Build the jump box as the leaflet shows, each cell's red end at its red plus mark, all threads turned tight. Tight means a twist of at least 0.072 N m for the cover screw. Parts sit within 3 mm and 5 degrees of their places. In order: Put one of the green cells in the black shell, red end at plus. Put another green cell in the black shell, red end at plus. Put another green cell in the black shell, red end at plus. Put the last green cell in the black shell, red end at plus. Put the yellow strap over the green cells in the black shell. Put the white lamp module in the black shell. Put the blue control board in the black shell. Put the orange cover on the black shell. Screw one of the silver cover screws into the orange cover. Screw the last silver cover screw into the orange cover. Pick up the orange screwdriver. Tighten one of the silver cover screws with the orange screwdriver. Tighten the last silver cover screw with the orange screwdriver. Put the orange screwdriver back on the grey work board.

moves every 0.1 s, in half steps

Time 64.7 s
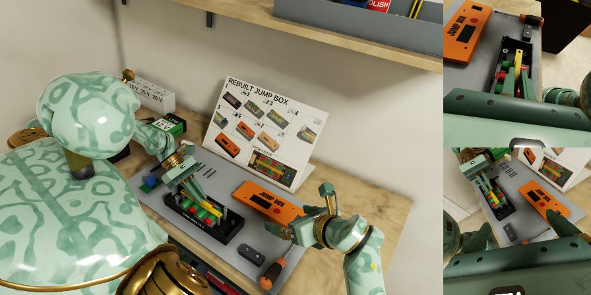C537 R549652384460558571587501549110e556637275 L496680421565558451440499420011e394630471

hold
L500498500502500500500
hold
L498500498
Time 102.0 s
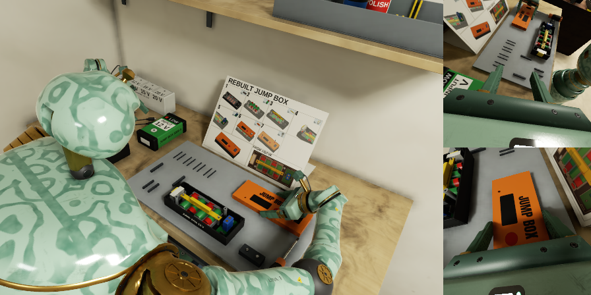C537 R549693432437561547560500580095e554652340 L437652489574558466458500409054e377664454

R498484500
R500466498
R496452499
R477444501
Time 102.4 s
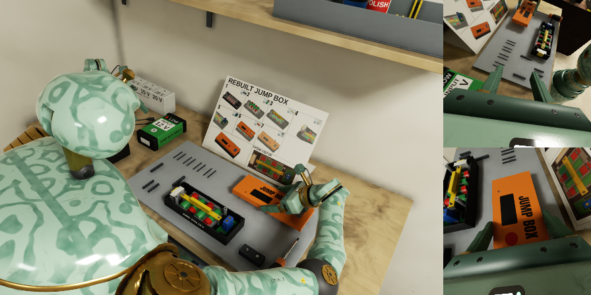C537 R548685432437562548560500580095e555650339 L437652489574558466458500409054e377664454

R450446504
R417460508
R394478511
R398490512
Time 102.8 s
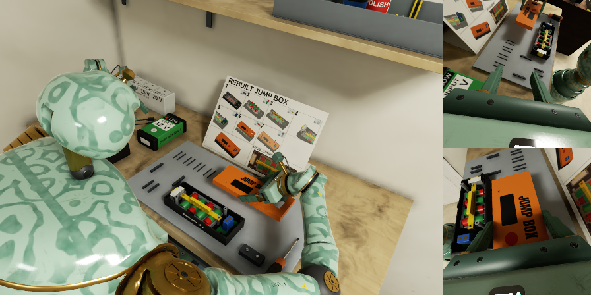C537 R530678434437562547560500580095e556651336 L437652489574558466458500409054e377664454

R417494508e485526505
R450498504e489520504
R480498500
R494498499
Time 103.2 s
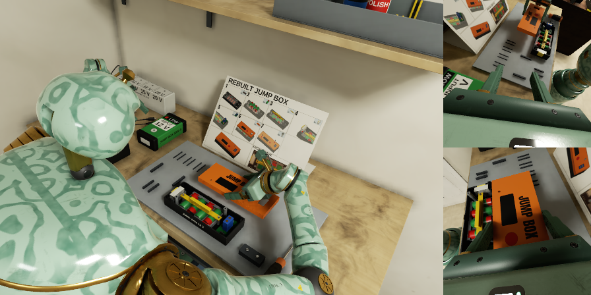C537 R520678435437562547560500580095e554655337 L437652489574558466458500409054e377665454

hold
hold
R493498496502500500500
R484498491
R463498480
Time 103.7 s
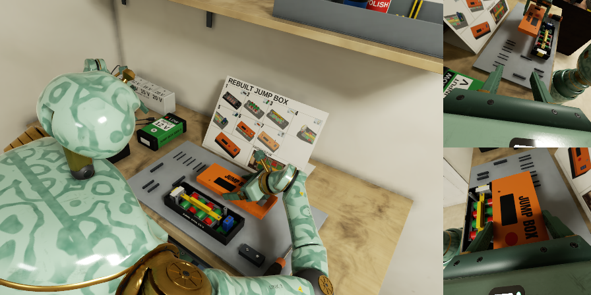C537 R519678434437561548560499580095e554656336 L437652489574558466458500409054e377665454

R443498470
R428500461500500502500
R422498460
R426496462502498502500
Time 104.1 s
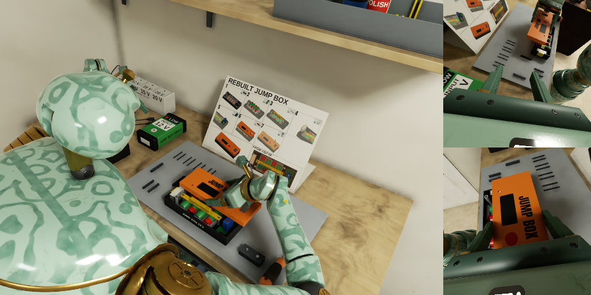C537 R504678427437561548560500580095e553659331 L437652489574558466458500409054e377665454

R435498466
R456500477
R478502487
R493508494
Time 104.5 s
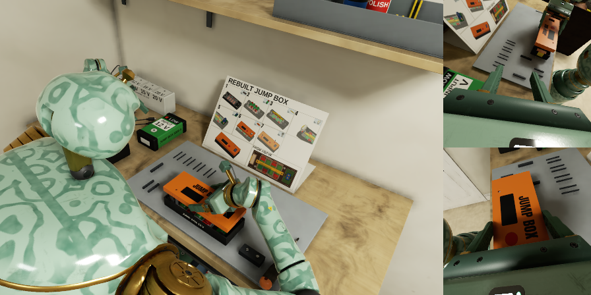C537 R494679422436561548560500580095e552662329 L437652489574558466458500409054e377665454

R498514498
R498520500
R500524500
R500520498
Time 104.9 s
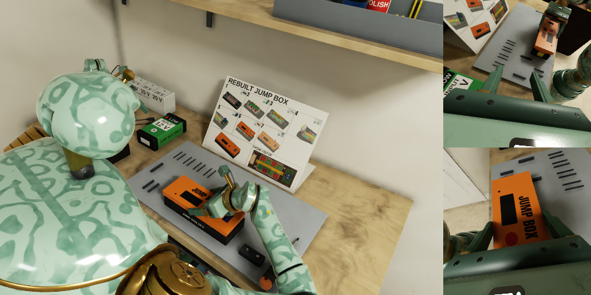C537 R494683422436561548560500580095e551664328 L437652489574558466458500409054e377665454

R498512498
R498506500
hold
hold
R500498500500500500500
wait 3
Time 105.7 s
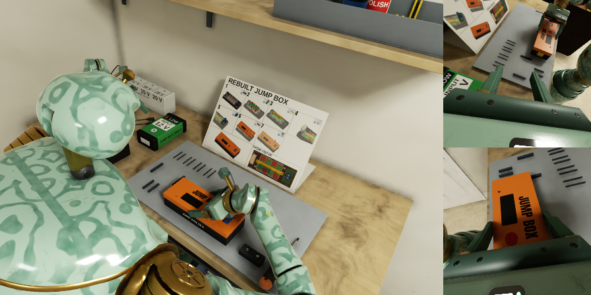C537 R494685422437561547560500580095e551664328 L437652489574558466458500409054e377665454

R498500498500500500514
hold
hold
R500498500
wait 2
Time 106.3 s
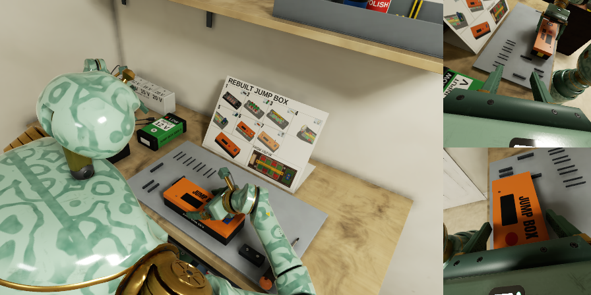C537 R494685422437561547560500580109e551664328 L437652489574558466458500409054e377665454

R498496500502500500500
R498484500
R500470498
R513462488500496492500
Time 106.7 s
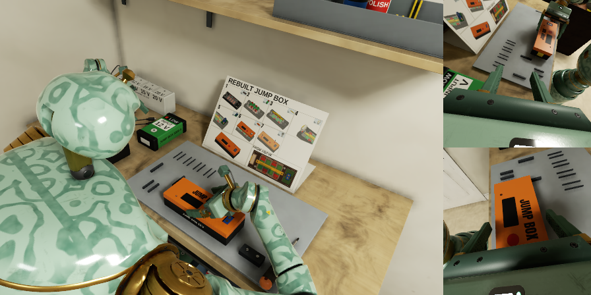C537 R494682422437561548560500580109e552663328 L437652489574558466458500409054e377665454

R528462475500490480500
R546476454499480465500
R564492436496468450460
R574500425493462443460
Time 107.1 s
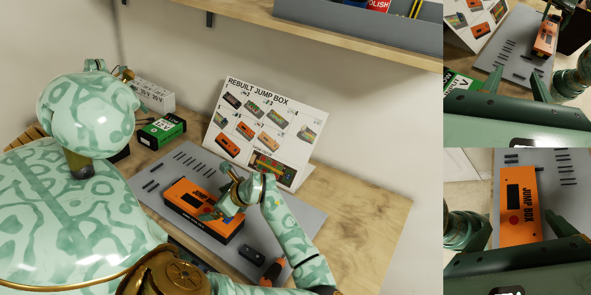C537 R504676412448576539545486588091e560650325 L437652489574558466458500409054e377665454

R579504422491458443460
R582506419486454446460
R584506417482452447468
R581512421479452451500
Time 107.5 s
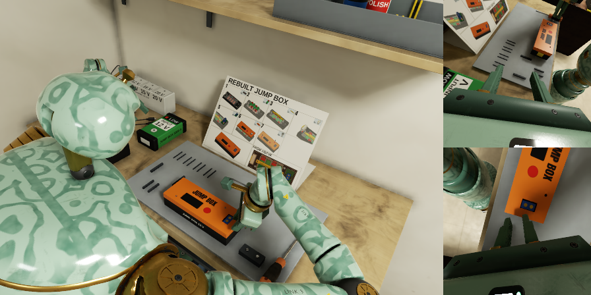C537 R521677395475595518507483598022e565633319 L437652489574558466458500409054e377665454

R574520425476454456500
R557530442480466467500
R536538464486478481500
R518534481492488490500
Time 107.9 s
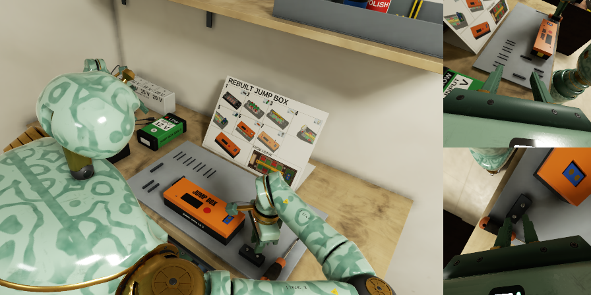C537 R534684383496600501479498598022e567626316 L437652489574558466458500409054e377665454

R506524493
R500514498
hold
hold
